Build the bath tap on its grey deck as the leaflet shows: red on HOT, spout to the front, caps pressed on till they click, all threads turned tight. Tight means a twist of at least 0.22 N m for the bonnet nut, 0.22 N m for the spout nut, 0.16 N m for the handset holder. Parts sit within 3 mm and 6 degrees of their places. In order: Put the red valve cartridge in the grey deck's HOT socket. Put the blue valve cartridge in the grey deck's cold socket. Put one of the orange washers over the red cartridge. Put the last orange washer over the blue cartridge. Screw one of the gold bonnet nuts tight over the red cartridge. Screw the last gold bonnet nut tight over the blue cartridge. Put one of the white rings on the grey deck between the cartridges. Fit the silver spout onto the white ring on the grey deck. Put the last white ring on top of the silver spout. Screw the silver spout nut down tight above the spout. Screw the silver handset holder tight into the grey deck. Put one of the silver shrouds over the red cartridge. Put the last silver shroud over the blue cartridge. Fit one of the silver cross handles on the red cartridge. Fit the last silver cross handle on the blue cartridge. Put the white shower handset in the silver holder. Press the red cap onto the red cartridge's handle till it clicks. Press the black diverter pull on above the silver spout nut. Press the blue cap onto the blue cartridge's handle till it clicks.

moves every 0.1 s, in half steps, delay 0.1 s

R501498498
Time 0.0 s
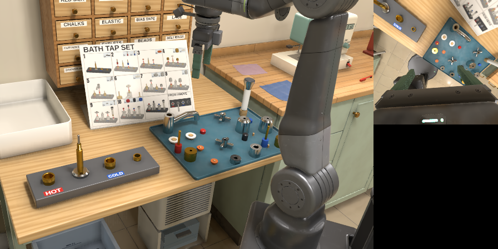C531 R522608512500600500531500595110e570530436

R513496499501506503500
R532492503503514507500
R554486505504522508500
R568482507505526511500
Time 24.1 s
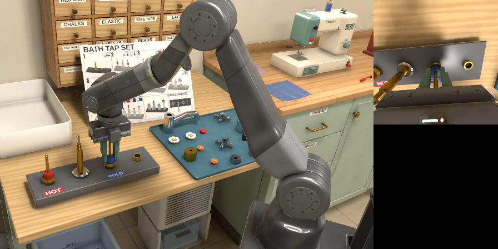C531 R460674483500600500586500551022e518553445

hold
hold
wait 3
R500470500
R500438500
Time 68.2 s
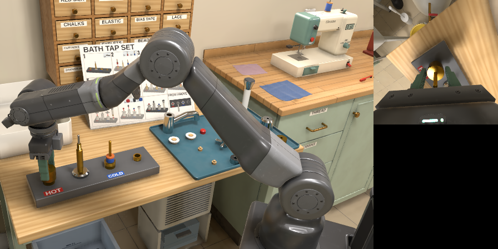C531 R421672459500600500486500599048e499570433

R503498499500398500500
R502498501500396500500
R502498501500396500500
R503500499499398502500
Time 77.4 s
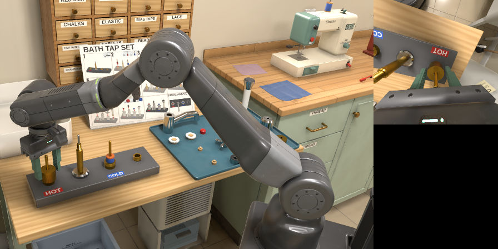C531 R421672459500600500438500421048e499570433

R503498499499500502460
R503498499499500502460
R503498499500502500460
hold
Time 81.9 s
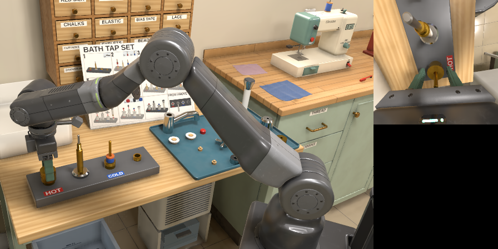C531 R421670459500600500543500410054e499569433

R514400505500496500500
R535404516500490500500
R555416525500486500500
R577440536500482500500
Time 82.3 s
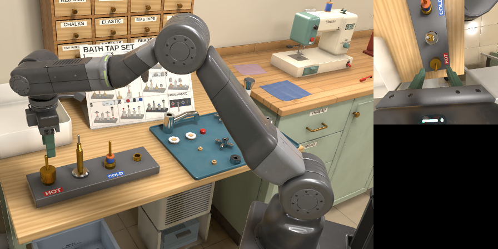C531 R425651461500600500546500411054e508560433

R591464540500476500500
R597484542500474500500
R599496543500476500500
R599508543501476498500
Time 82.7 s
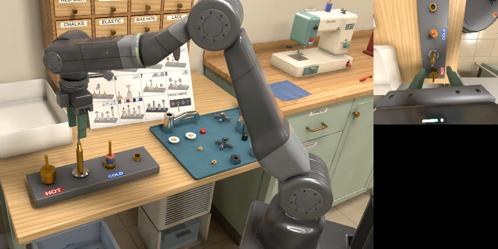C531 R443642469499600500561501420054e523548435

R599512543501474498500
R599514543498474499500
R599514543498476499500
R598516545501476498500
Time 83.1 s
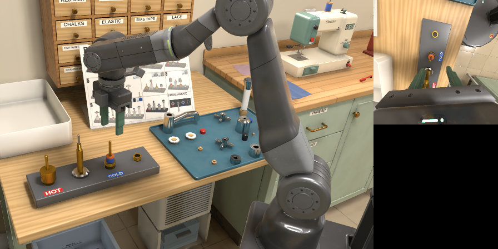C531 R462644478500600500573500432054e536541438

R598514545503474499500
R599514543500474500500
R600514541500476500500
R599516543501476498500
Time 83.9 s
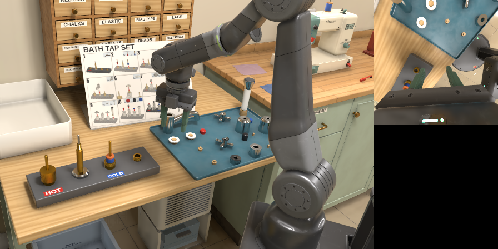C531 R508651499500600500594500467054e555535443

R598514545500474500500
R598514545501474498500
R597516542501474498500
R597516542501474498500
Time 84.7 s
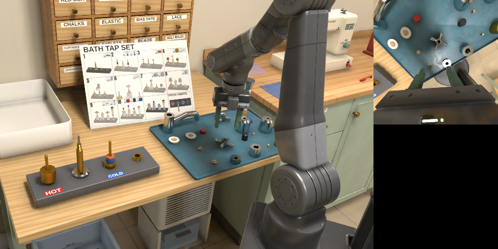C531 R551658518499600499600501505054e566535454

R596516544501476498500
R596516544501476498500
R598516545501474498500
R598516545501474498500
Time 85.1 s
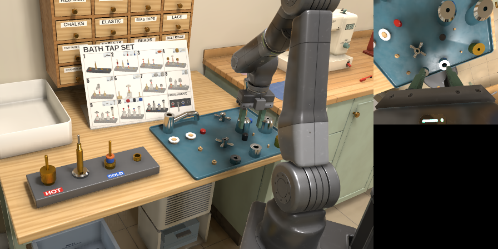C531 R570662527499600499598501522054e572537463

R596516544501476498500
R594520542501476498500
R588524541501476498500
R568526532501482498500
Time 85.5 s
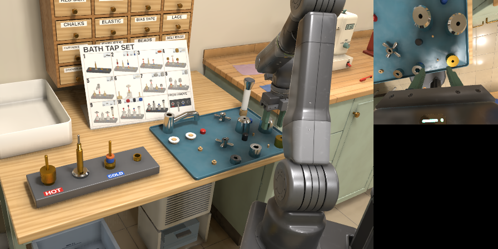C531 R594666537499600500590501543054e581542474

R544526520501488498500
R520516509
hold
hold
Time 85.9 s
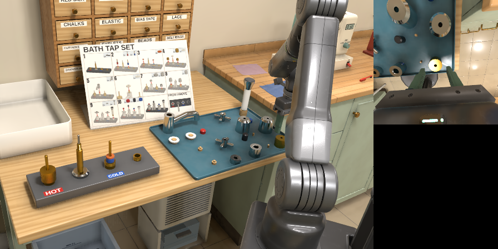C531 R605671542500600500586500551054e586546481

hold
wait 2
R497498498
hold
hold
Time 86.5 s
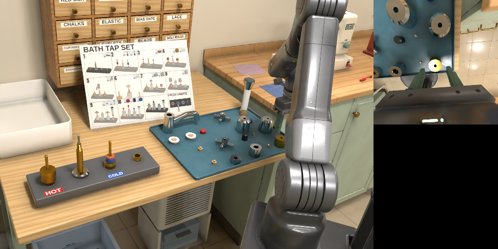C531 R605672542500600500586500551054e585546481

hold
R498516499
R498532499
R499542497
R499542497
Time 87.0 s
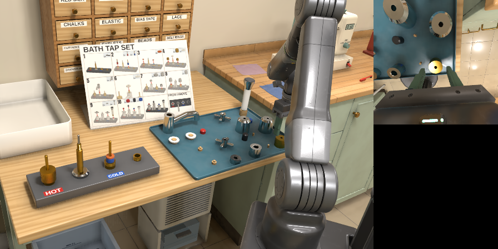C531 R604675542500600500586500551054e585548483

R499534497
R498524499
R498512499
hold
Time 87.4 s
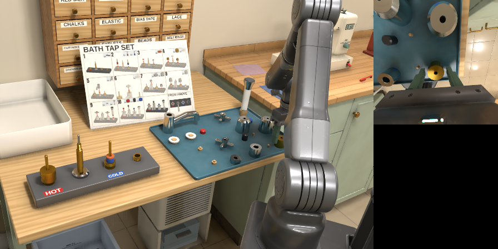C531 R604683542500600500586500551054e586551488

hold
R500498500500500500460
R500498500500500500460
R499498497500500500460
hold
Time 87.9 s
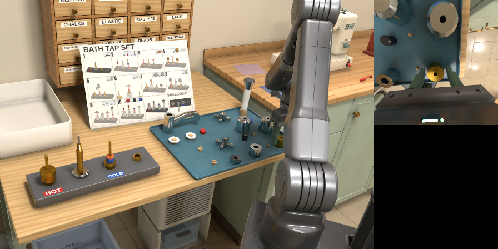C531 R604683542500600500586500551054e586551488

R499498497500500500460
R498500499500500500490
R500500500500500500490
R500500500500500500490
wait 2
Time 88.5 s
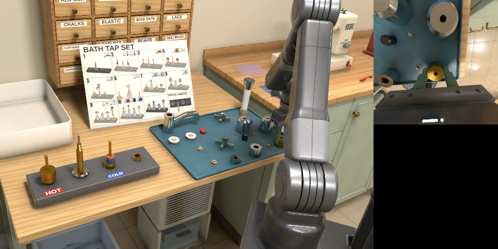C531 R604683542500600500586500551040e586551488

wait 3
R493474496502498501500
R481450492502496501500
R451446479500490500500
R422456466498484499500
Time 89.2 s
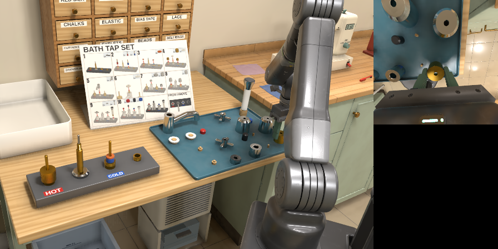C531 R601677541500600500585500553040e585548484

R407464459500482500500
R404470459500480500500
R404476459499480502500
R403478458499480502500
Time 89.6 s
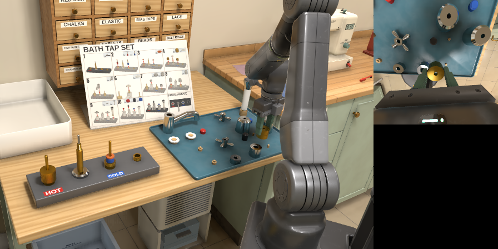C531 R581669533501600500576499565040e576542473

R403480458500480500500
R403480458500480500500
R403480458499480502500
R403480458499480502500
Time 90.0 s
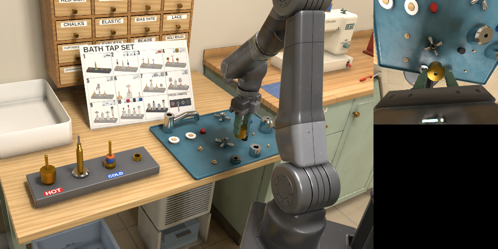C531 R560665524501600500565499576040e568538463

R403480458499480502500
R402480460499480502500
R402480460501480503500
R403480458501480503500
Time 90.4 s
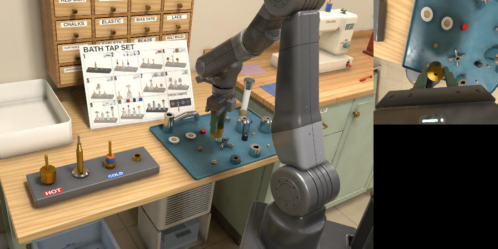C531 R538661515500600500553500585040e561536455

R403480458499480502500
R402478460500480500500
R403480458500480500500
R403480458499480502500
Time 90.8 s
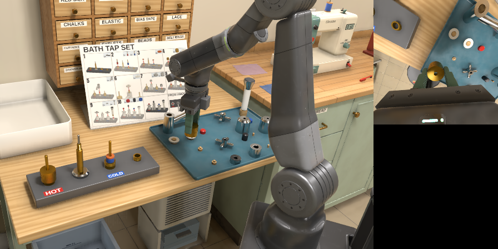C531 R517656506501600501539499592040e555536449

R403480458499480502500
R402480460499480502500
R402480460499480502500
R403480458499480502500
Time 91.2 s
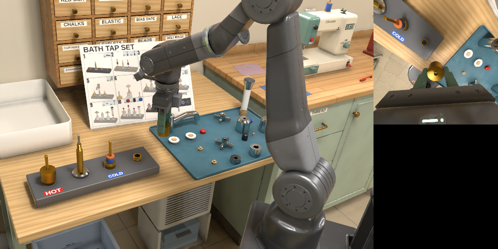C531 R495652497500600500525500597040e548537445

R404482459500480500500
R404482459500480500500
R404486459499480502500
R409490460499480502500
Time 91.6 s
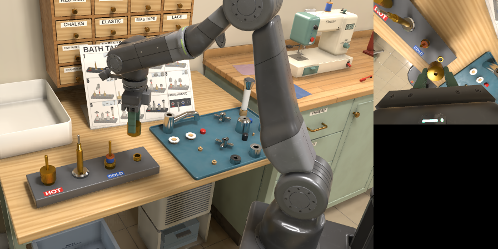C531 R476649489501600500511500599040e539540442

R429500469499484502500
R453508480501490503500
R480506491
R495500497500498500500
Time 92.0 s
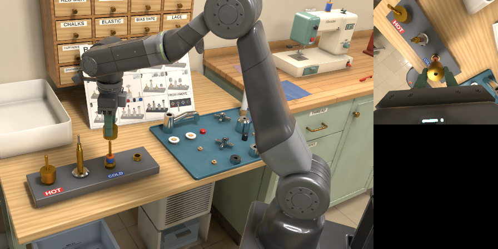C531 R459649483500600500499500600040e530545441

R503498499
hold
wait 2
R503498499
R504498501
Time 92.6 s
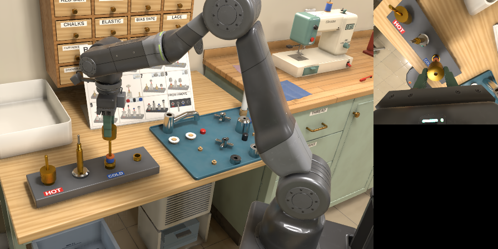C531 R459649482500600500499500600040e529545441

hold
hold
hold
R501520498
R501540498
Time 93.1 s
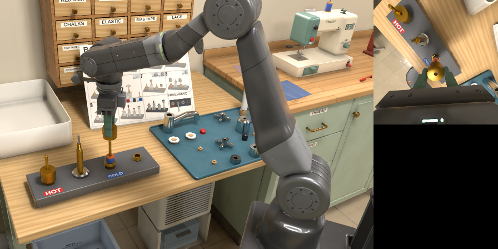C531 R460649483500600500499500600040e529545441

R501546498
R503542499
R503540499
R503540499
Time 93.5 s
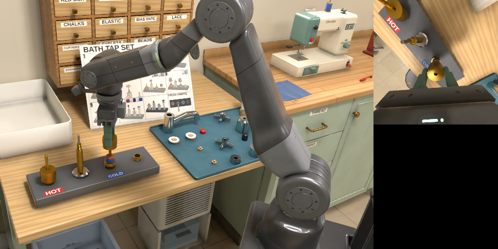C531 R460657482500600500499500600040e525548442

R503544499
R501546498
R501536498
R501522498
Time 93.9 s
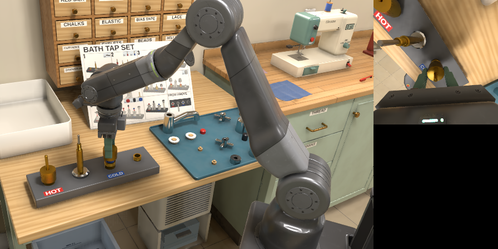C531 R460669483500600500499500600040e520551444

R503508499
hold
hold
R503500499500546500500
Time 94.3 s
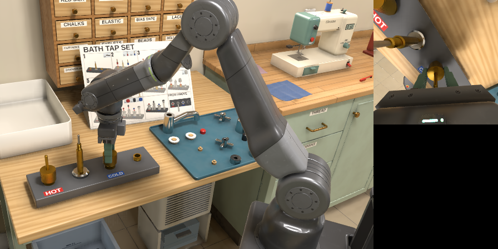C531 R460672483500600500499500600040e519553444

R503500499500592500500
R503500499500606500500
R503500499500606500500
R503500499500606500500
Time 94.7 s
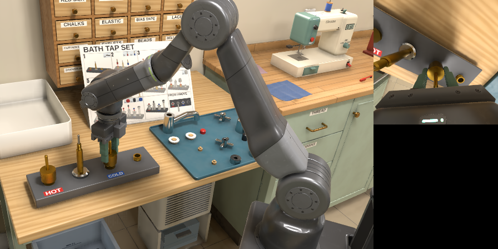C531 R460672483500600500551500586040e519553445

R503500499500606500500
R503500499500606500500
R503500499500606500500
R503500499500606500500
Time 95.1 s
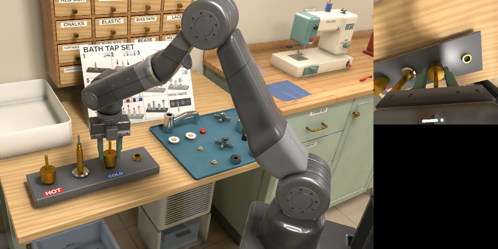C531 R460672483500600500597500523040e519553445

R503500499500606500500
R501500498500606500500
R501498498500606500500
R501498498500606500500
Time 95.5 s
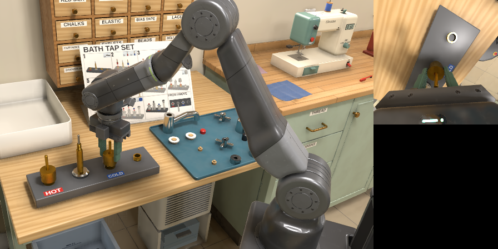C531 R460672483500600500589500454040e519553445

R501498498500606500500
R501498498500606500500
R501498498500600500500
R501498498500562500500
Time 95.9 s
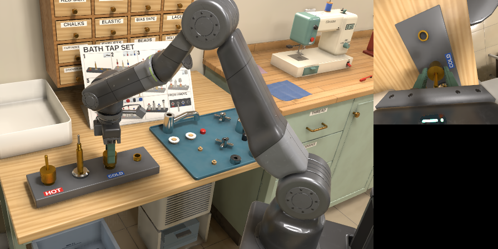C531 R460672483500600500518500402040e519553444

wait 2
R501498498500500500500
hold
R501498498500500500510
R501498498500500500508
hold
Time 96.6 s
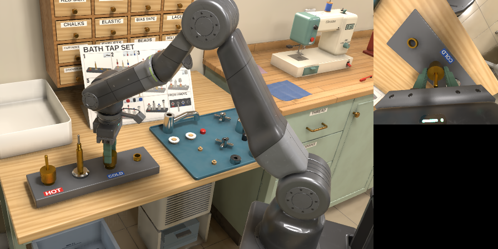C531 R460672483500600500491500400040e519552444

hold
hold
R503500499
R503500499500494500500
R502498501500458500500
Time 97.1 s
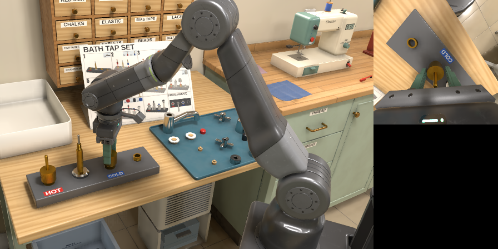C531 R460672482500600500491500400048e519552444

R500498500500418500500
R501498498500400500500
R501500498500398500500
R503498499500396500500
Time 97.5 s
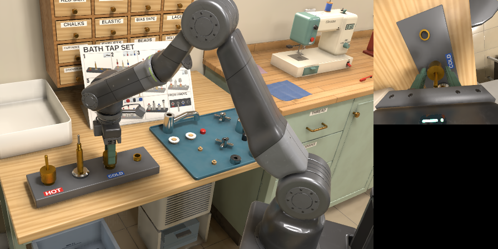C531 R460672482500600500541500409048e519553444

R503498499500396500500
R503498499500398500500
R500500500500398500500
R500498500500398500500
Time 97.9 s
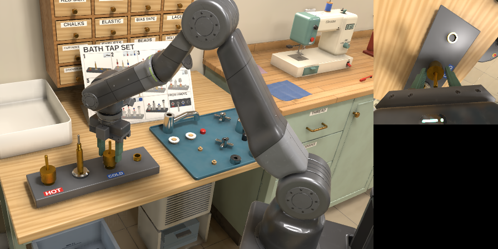C531 R460672482500600500590500456048e519552444

R501498498500398500500
R503498499500398500500
R503498499500396500500
R501498498500396500500
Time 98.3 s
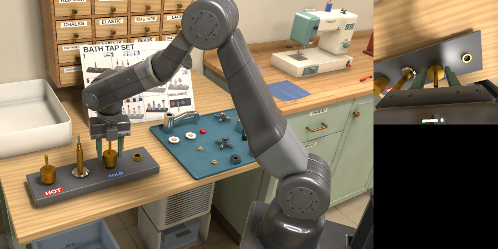C531 R460672483500600500591500541048e519553444

R501500498500398500500
R501500498500398500500
R503498499500398500500
R503498499500398500500
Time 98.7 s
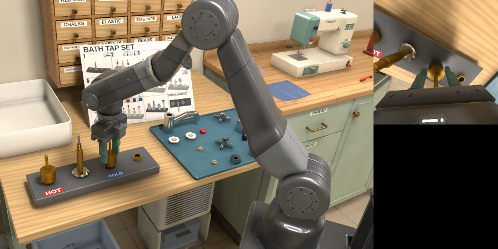C531 R460672482500600500535500594048e519553444

R500498500500398500500
R500498500500396500500
R503498499500396500500
R503498499502398501500
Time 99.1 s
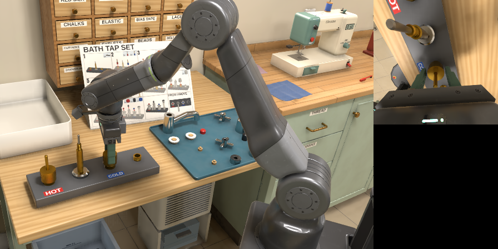C531 R460672483500600500459500591048e519553445

R501498498502398501500
R501500498500398500500
R501500498500398500500
R502498501500396500500
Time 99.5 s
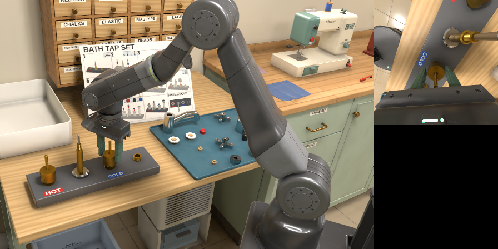C531 R460672482500600500406500535048e519553444

R503498499500396500500
R501498498500398500500
R501498498500406500500
R502498501500442500500
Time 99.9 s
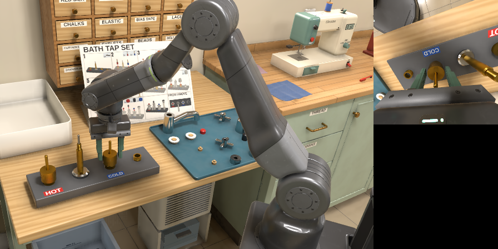C531 R460672482500600500409500459048e519553444

R503498499500480500500
hold
hold
R500500500499500502460
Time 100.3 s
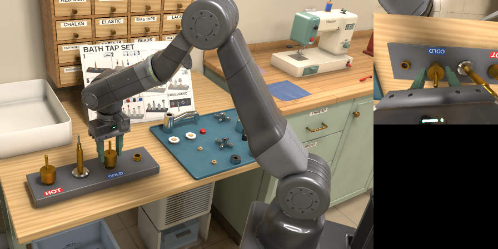C531 R460672482500600500423500436048e519553444

R500500500499500502460
R503498499500500500460
R503498499500500500460
R503498499500508500490
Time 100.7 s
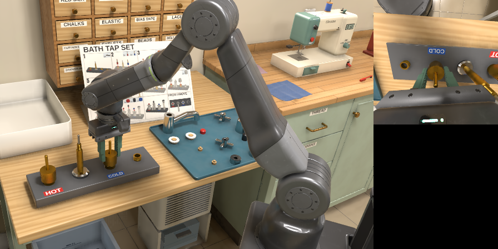C531 R460672483500600500423500436040e519553445

R501498498501544498490
R501498498500582500490
R501498498500598500500
R503498499500602500500
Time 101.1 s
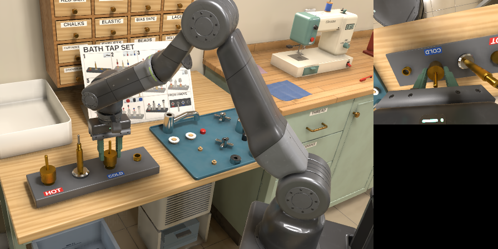C531 R460672483500600500407500465040e519553445

R503498499500604500500
R503498499500604500500
R501498498500602500500
R501498498500602500500
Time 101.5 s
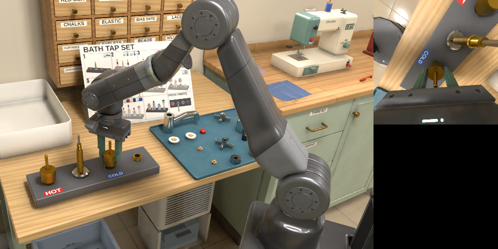C531 R460672483500600500405500532040e519552445

R501498498500602500500
R503498499500602500500
R503498499500604500500
R503498499500604500500
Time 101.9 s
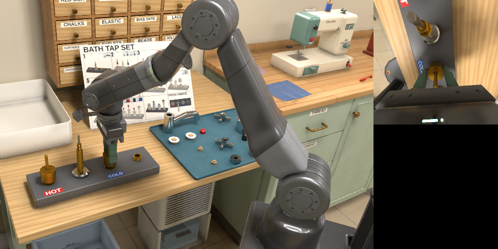C531 R460672483500600500464500593040e519552444

R501498498500602500500
R501498498498602499500
R501498498500602500500
R503498499500602500500
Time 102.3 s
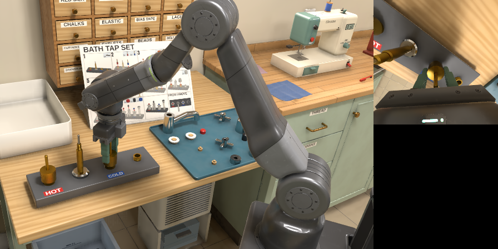C531 R460672483500600500540500591040e519553444

R503498499500604500500
R503498499500604500500
R501498498500602500500
R501498498500602500500
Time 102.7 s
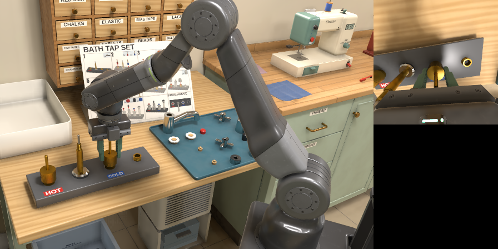C531 R460672483500600500593500536040e519553444

R501498498499604502500
R501498498500604500500
R503498499500602500500
R503498499500602500500
